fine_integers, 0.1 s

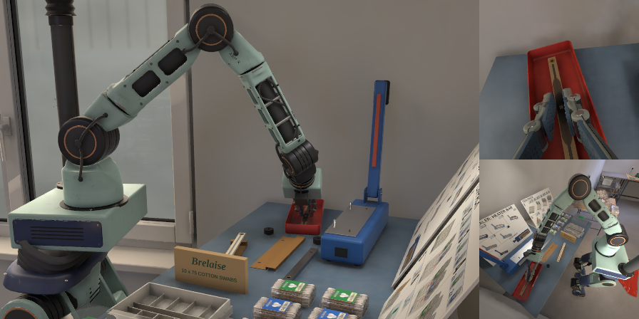R 504 302 34, 6 73 -68, 100 -7 1, 15. Base. Camera 512 -1081 463, -13 97 -20, 99 13 -1
50444,30182,3363,-18006,-16839,-7978,1458,0,0,0

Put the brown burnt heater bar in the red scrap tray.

50444,30181,2663,-18019,-16839,-7981,711,-11,-20,1
